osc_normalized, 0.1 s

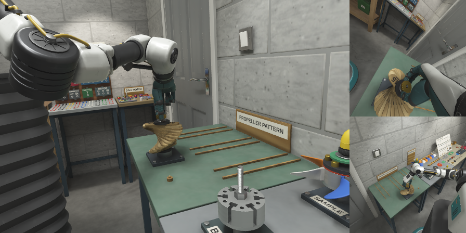R 398 -339 155, -1 0 -100, 69 72 -1, 27, tips 15 26 124, 24 68 126, 6 69 125, -10 40 63, -21 39 57. Base. Camera -148 -867 322, 74 63 -22, 64 -77 -7

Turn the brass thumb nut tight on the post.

[0.000, 0.000, -0.003, 0.003, -0.001, -0.274, 0.75, -0.001, -0.013, 0.002, 0.000, 0.000, 0.000, 0.000, 0.000, 0.000, 0.000, 0.000, -0.008, 0.000, 0.000, 0.000, 0.000, 0.000, 0.000]
